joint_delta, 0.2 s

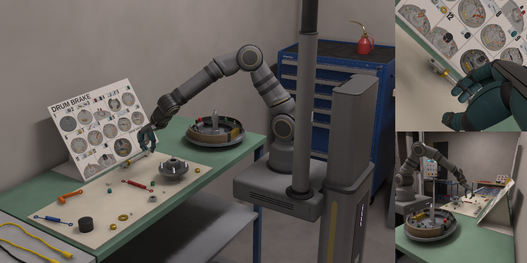R joints -2 28 39 101 -65 43 82, 507 232 957, 0 0 -100, 100 -7 0, 24, tips 12 21 104, 20 57 106, 5 57 105. Torso joints 547. Base. Camera -597 1422 1689, 55 -74 -38, -81 -58 -3

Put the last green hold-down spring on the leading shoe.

R395514514504475596644501t500500500m500500500 B500500500
